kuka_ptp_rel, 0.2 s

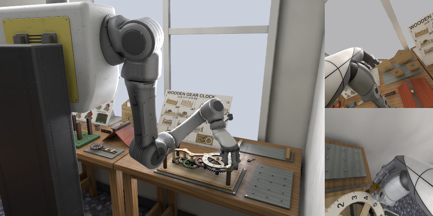R joints 9 -6 26 99 -46 -116 102, 356 -471 97, 0 0 -100, -76 -64 0, 16, tips 16 35 134, 25 69 135, 7 66 135, -11 46 60. L joints 80 66 -89 123 47 -65 88, 649 203 370, 0 0 -100, -100 0 0, 104, tips 9 10 133, 25 -112 135, 6 -113 135, -11 -113 131. Torso joints 911. Base. Camera -565 -525 607, 90 32 -29, 33 -94 -2

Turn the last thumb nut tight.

R: GRIP(13.8)
R: SET_thumb({thumb_x 1.0, thumb_y -9.6, thumb_z 3.0})
R: SET_index({index_x 0.6, index_y 5.0, index_z 1.4})
R: SET_middle({middle_x 0.1, middle_y 4.2, middle_z 1.5})
